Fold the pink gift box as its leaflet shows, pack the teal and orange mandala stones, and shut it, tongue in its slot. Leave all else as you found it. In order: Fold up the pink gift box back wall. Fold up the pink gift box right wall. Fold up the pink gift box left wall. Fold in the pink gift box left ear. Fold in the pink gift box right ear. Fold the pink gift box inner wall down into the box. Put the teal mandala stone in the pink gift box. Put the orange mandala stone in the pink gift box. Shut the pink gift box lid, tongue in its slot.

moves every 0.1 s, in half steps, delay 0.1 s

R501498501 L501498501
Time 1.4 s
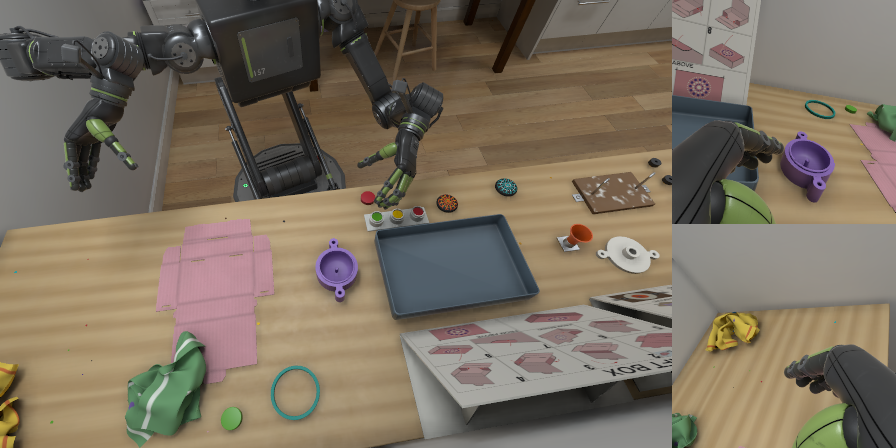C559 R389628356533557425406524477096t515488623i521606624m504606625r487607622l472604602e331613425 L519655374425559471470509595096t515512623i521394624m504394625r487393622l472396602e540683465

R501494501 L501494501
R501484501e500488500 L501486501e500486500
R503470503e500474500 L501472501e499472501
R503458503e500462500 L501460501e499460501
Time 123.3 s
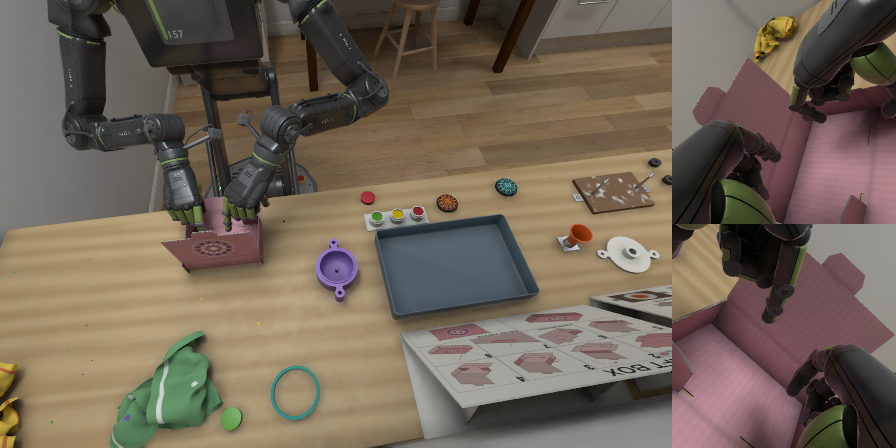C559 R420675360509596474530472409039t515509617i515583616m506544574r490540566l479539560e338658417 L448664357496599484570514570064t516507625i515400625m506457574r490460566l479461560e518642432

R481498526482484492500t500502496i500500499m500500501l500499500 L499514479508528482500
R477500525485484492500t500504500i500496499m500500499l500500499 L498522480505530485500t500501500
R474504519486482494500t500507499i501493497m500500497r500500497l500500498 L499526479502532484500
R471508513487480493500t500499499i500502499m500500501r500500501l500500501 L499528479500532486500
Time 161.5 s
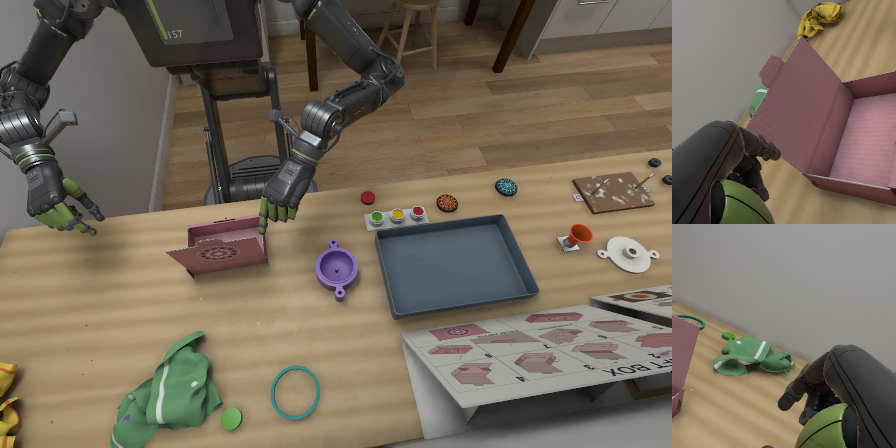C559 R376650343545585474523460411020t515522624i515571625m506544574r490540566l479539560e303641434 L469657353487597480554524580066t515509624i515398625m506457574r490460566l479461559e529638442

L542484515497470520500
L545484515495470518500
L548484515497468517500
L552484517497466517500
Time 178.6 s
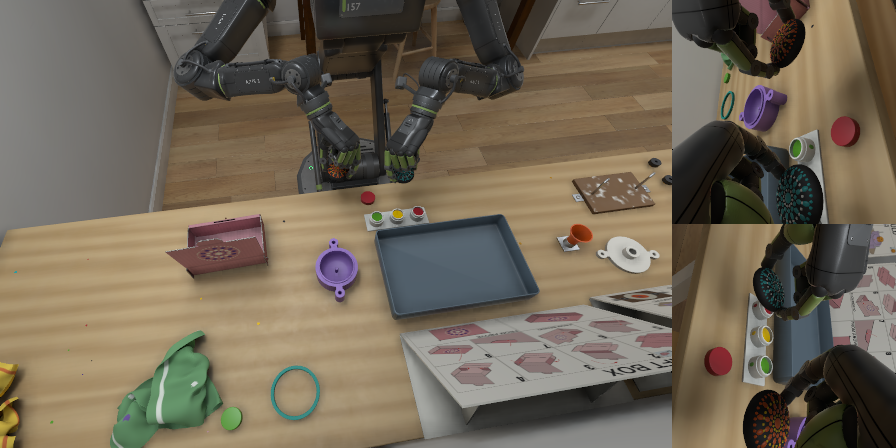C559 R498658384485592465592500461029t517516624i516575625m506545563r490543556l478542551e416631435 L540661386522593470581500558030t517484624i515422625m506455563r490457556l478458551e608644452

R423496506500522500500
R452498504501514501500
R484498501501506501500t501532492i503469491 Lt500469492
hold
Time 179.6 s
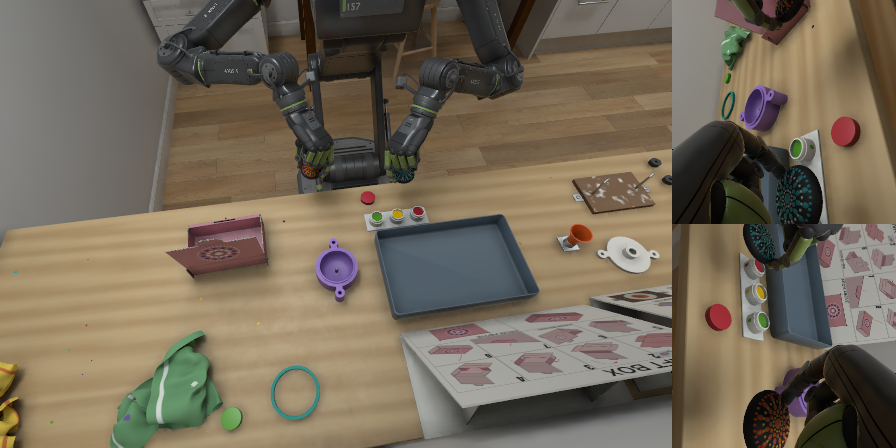C559 R485658385481593468586500449029t516516624i516575625m506545563r490543556l478542551e406626444 L540661386522593469581500558030t515483624i515422625m506455563r490457556l478458551e608644452

L503498503
hold
hold
B500498500
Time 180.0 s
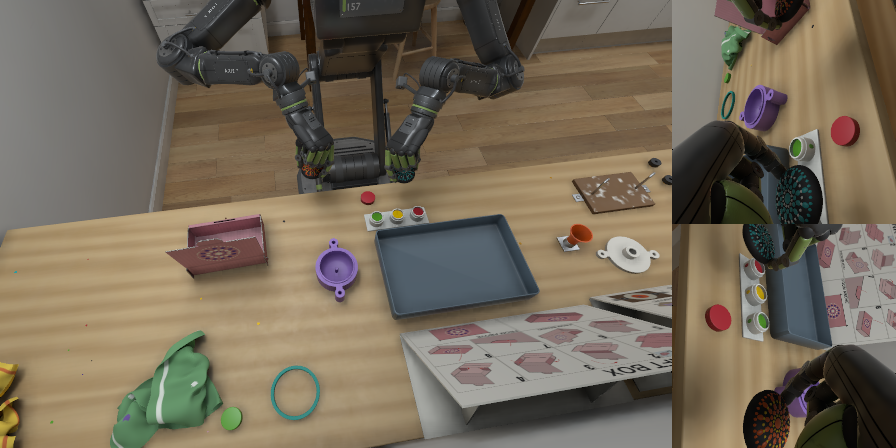C559 R485657385481593468586500449029t516516624i516575625m506545563r490543556l478542551e406626443 L540661386522593469581500558030t515483624i515422625m506455563r490457556l478458551e608644452

B501493500
R500498503 B503485500
B505476500
B506468500
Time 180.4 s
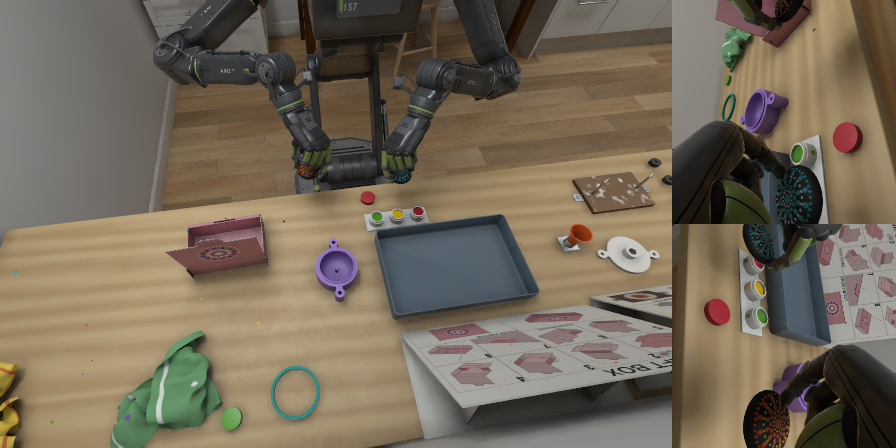C559 R483657384480593468586500449029t516516624i516575625m506545563r490543556l478542551e403626442 L538661385521593469581501558030t515483624i515422625m506455563r490457556l478458551e605644451

B507461500
B508455499
B509450499
B510445500
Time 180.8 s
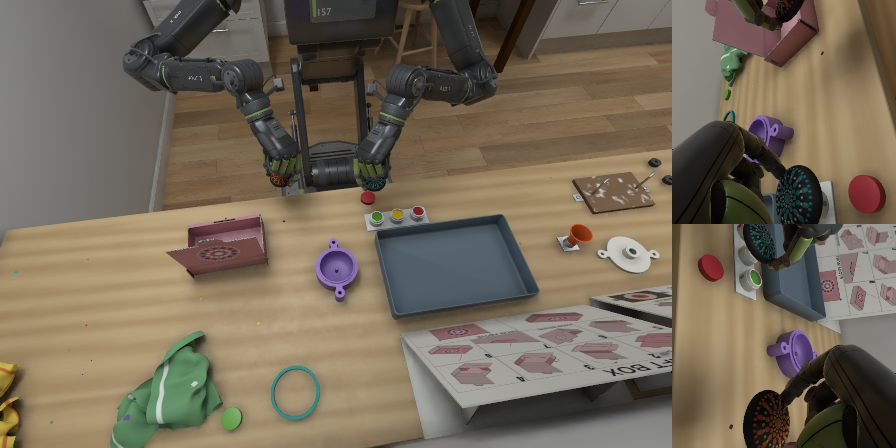C559 R464657378480593468586500449029t516516624i516575625m506545563r490543556l478542551e388626437 L519661379521593469581500558030t515483624i515422625m506455563r490457556l478458551e590644446

B511441500
B511438499
B511438499
B512437500
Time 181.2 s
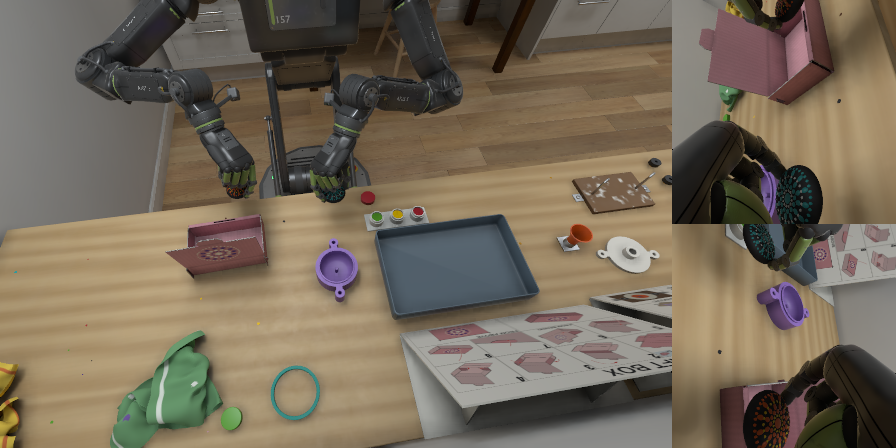C559 R439657369481593468586500449029t516516624i516575625m506545563r490543556l478542551e364626429 L494661370521593469581500558030t515483624i515422625m506455563r490457556l478458551e566644438

B512437500
B511438500
B510441499
B510445499
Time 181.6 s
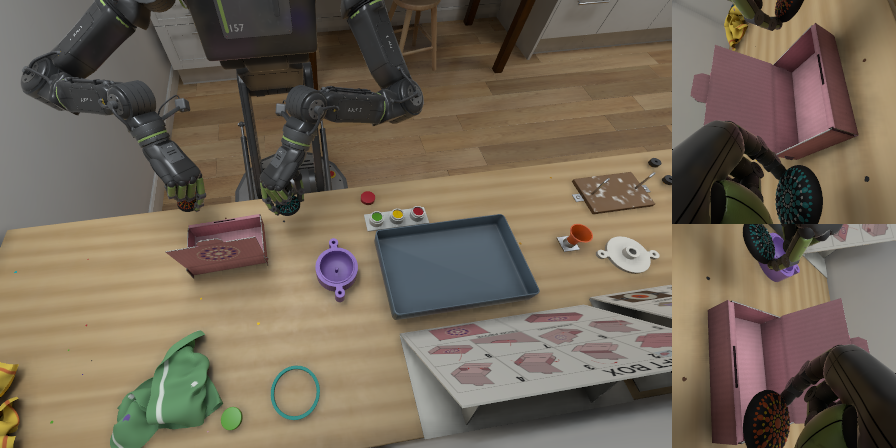C559 R413658361481593468586500449029t516516624i516575625m506545563r490543556l478542551e338626421 L468661362522593469581500558030t515483624i515422625m506455563r490457556l478458551e540644429

Rt501531492i503469490 L504496504500500500500 B509449499
B508455500
B507462500
B506469500
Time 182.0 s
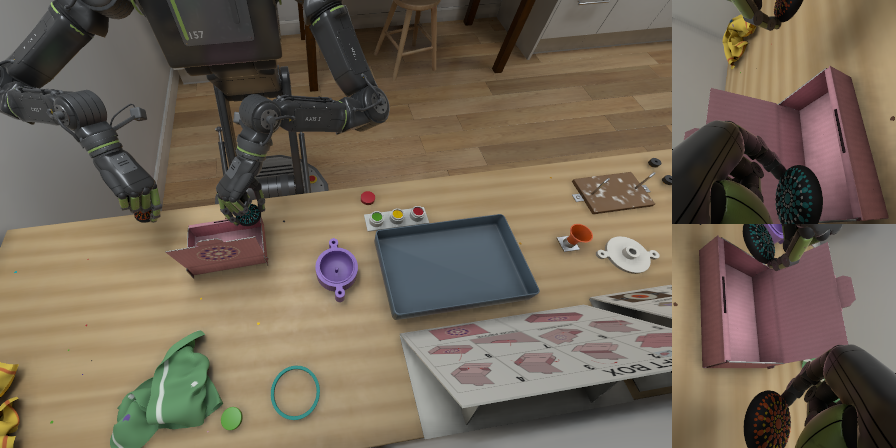C559 R392658354481593468586500449029t515516624i515575625m506545563r490543556l478542551e316626414 L448661355522593470582500558030t515483624i515422625m506455563r490457556l478458551e518644422

B504476500
B503484500
B502492500
hold
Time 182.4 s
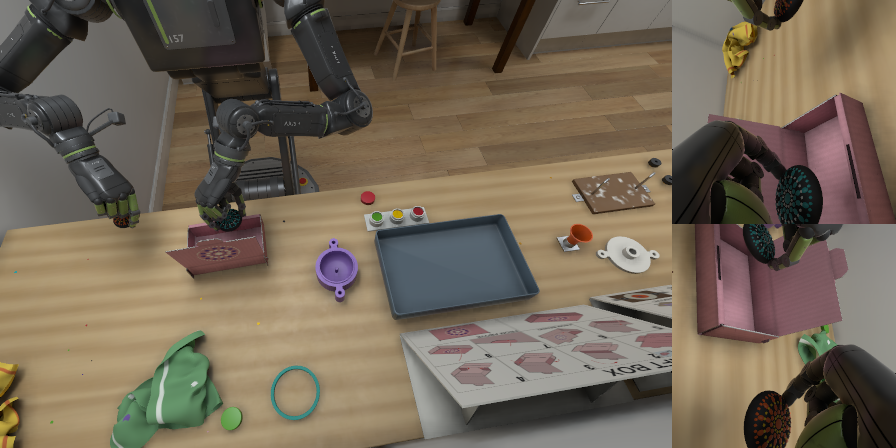C559 R383657351481593468586500449029t515516624i514575625m506545563r490543556l478542551e306626410 L439661352522593470582500558030t515483624i515422625m506455563r490457556l478458551e508644418

hold
hold
hold
hold
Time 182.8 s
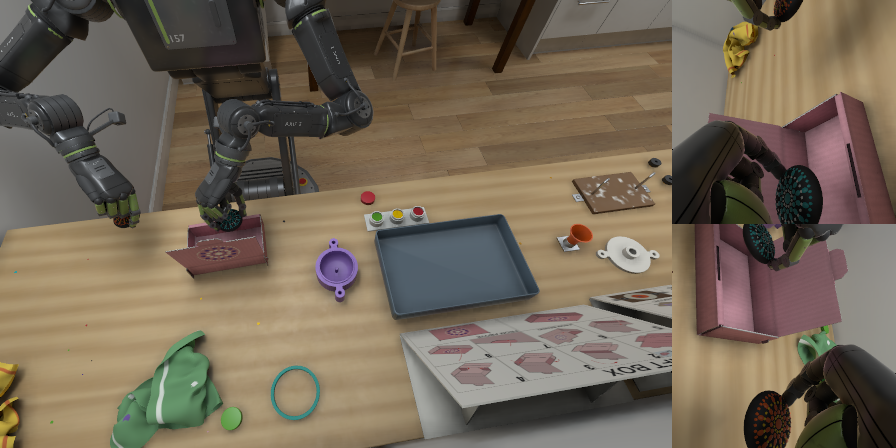C559 R384657351481593468586500449029t515516624i514575625m506545563r490543556l478542551e305626410 L439661352522593470582500558030t515483624i515422625m506455563r490457556l478458551e508644418

hold
hold
hold
Rt501529493i505471492 L509520492500490500500t501471493i504529493
Rt500526494i504474493 L516544482500478500500t500475494i503526494
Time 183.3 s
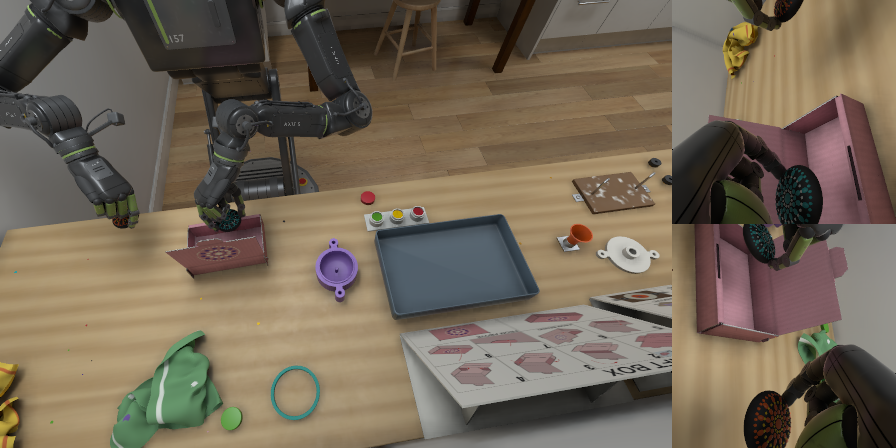C559 R384657351481593468586500449029t515516624i514575625m506545563r490543556l478542551e305626410 L439661352522593470582500558030t515483624i515422625m506455563r490457556l478458551e507644418

Rt500523495i503476494 L518554478500476500500t501477495i503524495
Rt502521496i501478495 L516550479500478500500t502479496i502522496
Rt503520496i501479495 L512544486499486501500t503480496i502521496
Rt503519497 L506540495497494500500t502481496i501520496
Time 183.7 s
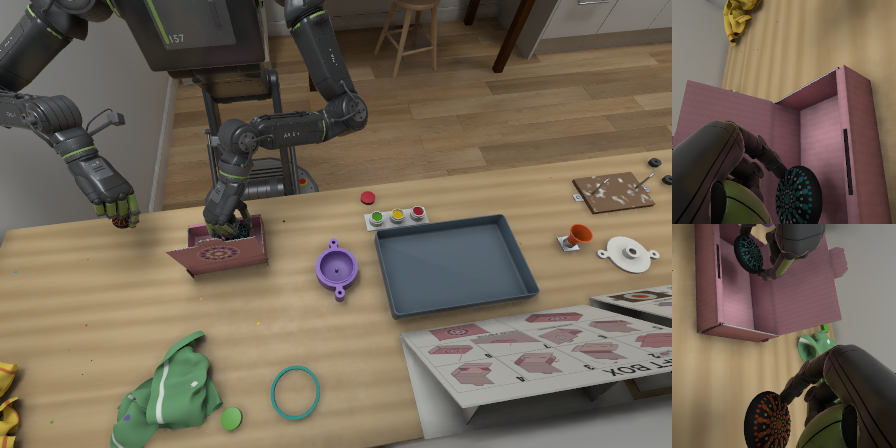C559 R384657351481593468586500449029t513516624i516575625m506545563r490543556l478542551e305626410 L442671347526593474571500570030t513484624i516422625m506455563r490457556l478458551e505648420

Ri502480496 L503536497i501519497
Rt502518497i502481496 L501534499500500500500t502482497
Ri502482496 L501524499
L501516501
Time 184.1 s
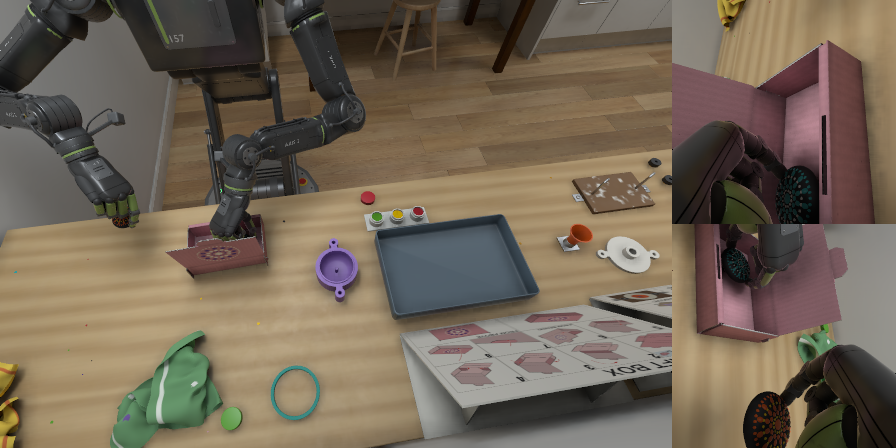C559 R384657351481593468586500449030t514515624i516575625m506545563r490543556l478542551e305626410 L443680346527593474569500572030t514484624i515421625m506455563r490457556l478458551e504651423

hold
Lt502482497i501517497
L503504503i502517497
Rt502518497
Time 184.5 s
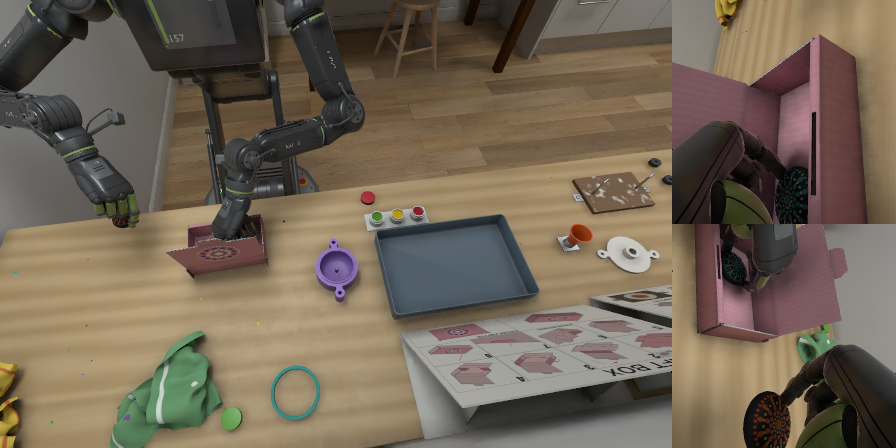C559 R384657351481593468586500449030t514515624i515575625m506545563r490543556l478542551e305626410 L443681346527593473569501572031t514485624i515422625m506455563r490457556l478458551e504651424

Lt502486498i502513498
L503500503t500495500i500504500
L503498503t500501500i500499500
Lt500503500i500497500
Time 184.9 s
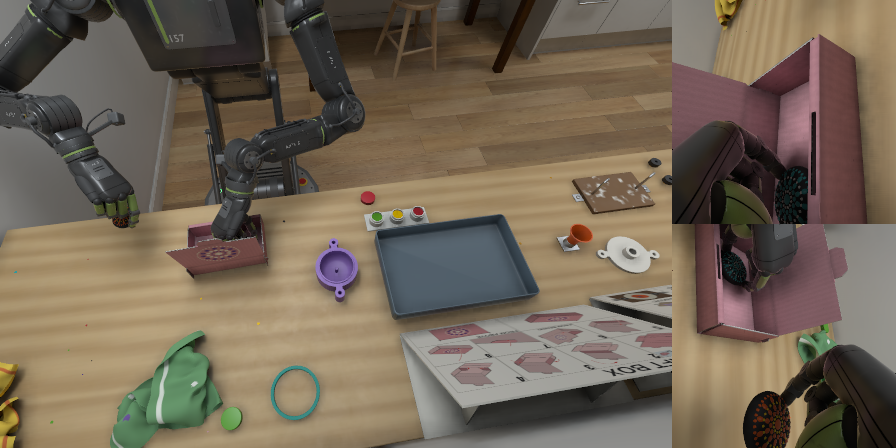C559 R384657351481593468586500449030t514515624i515575625m506545563r490543556l478542551e305626410 L443681346527593474569500572032t514485624i514421625m506455563r490457556l478458551e504651424

Lt500505500i500495500
Lt501506500i500495500m500501505r500501502l500501504
Lt501504500i500497500m500502507r500502506l500501503
Lt501501500m500502508r500501504l501502506
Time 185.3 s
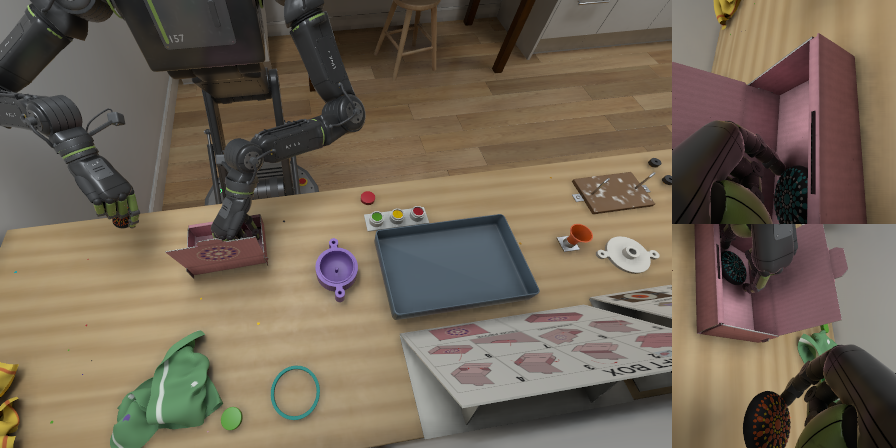C559 R384657351481593468586500449030t514515624i515575625m506545563r490543556l478542551e305626410 L443682346527593474569500572040t514491624i514416625m506456565r490458557l478459553e504651424

Lm500500506l500500503
L501494501m500499504r500500502l500500503
L501480504l500500502
L500464506
